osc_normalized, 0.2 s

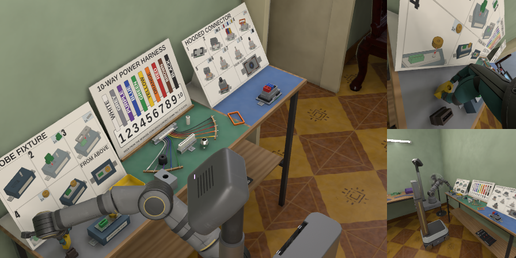R 546 183 43, 0 0 -100, 53 -85 0, 12, tips 13 23 104, 13 58 105, 5 37 56. Base. Camera -467 750 1372, 50 -59 -64, -77 -63 -2

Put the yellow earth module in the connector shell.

[-0.014, 0.002, 0.202, 0.009, 0.009, 0.014, 1.00, 0.000, 0.000, 0.000, 0.000, 0.000, 0.000, 0.000, 0.000, -0.009, 0.000, 0.000, 0.000]
